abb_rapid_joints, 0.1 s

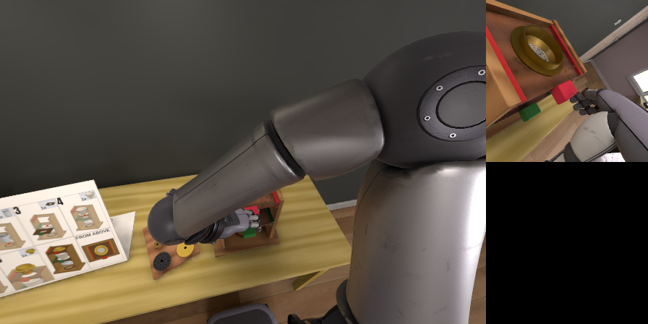R joints 151 7 59 129 -52 -83 164, 302 -30 281, 1 0 -100, 25 -97 0, 81, tips 13 -14 101, 18 95 99, 3 93 103, -10 94 100. Torso joints 804. Base. Head -11 46. Camera 129 -17 699, 68 -14 -72, -20 -98 0
MoveAbsJ [151.0,6.8,59.1,128.7,-52.1,-83.4,164.2], vmax, fine, tool0;
g_MoveTo 80.6;
Set_thumb [12.6,-14.4,101.0];
Set_index [18.0,94.7,99.0];
Set_middle [3.2,93.3,102.9];
Set_ring [-10.4,94.1,100.2];
Set_torso [804.2];
Set_base [0.0,0.0,0.0];
Set_head [-11.4,45.8];

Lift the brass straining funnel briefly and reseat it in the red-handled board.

MoveAbsJ [152.0,5.7,62.1,129.6,-49.5,-83.7,166.1], vmax, fine, tool0;
Set_thumb [12.6,-15.0,101.0];
Set_index [20.0,94.7,100.0];
Set_middle [3.1,94.0,102.5];
Set_ring [-10.4,94.3,100.2];
Set_base [0.1,0.1,0.0];
